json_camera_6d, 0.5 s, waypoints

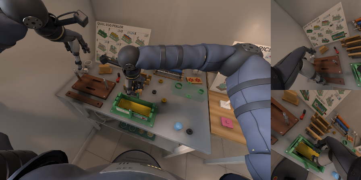R -24 17 495, -12 85 51, 29 -46 84, 15, tips 15 34 123, 24 64 125, 6 64 125, -10 40 65, -22 39 58. L -223 -137 432, 0 61 79, 6 79 -61, 96, tips 15 12 123, 24 -105 124, 6 -106 125, -10 -40 66, -21 -39 60. Base. Head 6 52. Camera 541, 0 -61 -79
{"right": {"position": [-0.024, 0.017, 0.495], "rotation": [-0.948, -0.251, 0.196, 0.295, -0.461, 0.837], "gripper": 0.015, "thumb": [0.015, 0.034, 0.123], "index": [0.024, 0.064, 0.125], "middle": [0.006, 0.064, 0.125], "ring": [-0.010, 0.040, 0.065], "little": [-0.022, 0.039, 0.058]}, "left": {"position": [-0.223, -0.137, 0.432], "rotation": [0.998, -0.052, 0.036, 0.063, 0.790, -0.610], "gripper": 0.096, "thumb": [0.015, 0.012, 0.123], "index": [0.024, -0.105, 0.124], "middle": [0.006, -0.106, 0.125], "ring": [-0.010, -0.040, 0.066], "little": [-0.021, -0.039, 0.060]}, "base": [0.000, 0.000, 0.000], "head": [0.109, 0.913]}

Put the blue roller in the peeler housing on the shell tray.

{"right": {"position": [0.106, -0.101, 0.601], "rotation": [-0.942, -0.265, 0.206, 0.333, -0.664, 0.670], "gripper": 0.032, "thumb": [0.015, 0.023, 0.124], "index": [0.023, 0.070, 0.125], "middle": [0.007, 0.070, 0.125], "ring": [-0.010, 0.040, 0.066], "little": [-0.021, 0.039, 0.059]}, "left": {"position": [-0.223, -0.137, 0.432], "rotation": [0.998, -0.052, 0.036, 0.063, 0.790, -0.610], "gripper": 0.096, "thumb": [0.015, 0.012, 0.123], "index": [0.024, -0.106, 0.124], "middle": [0.005, -0.106, 0.125], "ring": [-0.010, -0.040, 0.066], "little": [-0.021, -0.039, 0.060]}, "base": [0.000, 0.000, 0.000], "head": [0.110, 0.913]}
